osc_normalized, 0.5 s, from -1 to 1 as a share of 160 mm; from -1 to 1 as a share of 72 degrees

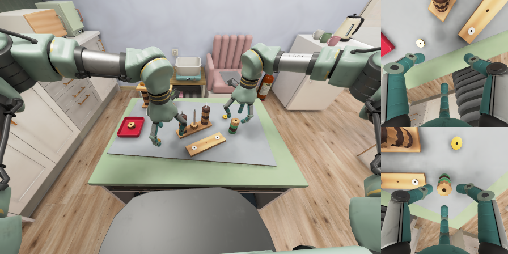R 554 -241 122, 0 0 -100, -9 -100 0, 54, tips 0 -35 147, 31 18 147, -31 18 147. L 444 64 149, 0 0 -100, 0 -100 0, 86, tips 0 51 147, 45 -26 146, -44 -25 147. Base. Camera 107 -5 533, 69 -4 -73, -6 -100 0

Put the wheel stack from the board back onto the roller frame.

[0.003, 0.003, -0.337, 0.000, 0.000, 0.000, 0.37, 0.000, 0.035, -0.007, -0.040, -0.025, -0.007, 0.040, -0.026, -0.007, 0.002, 0.003, -0.001, 0.000, 0.000, 0.000, -0.21, 0.000, 0.000, 0.000, 0.000, 0.000, 0.000, 0.000, 0.000, 0.000, 0.000, 0.000, 0.000]
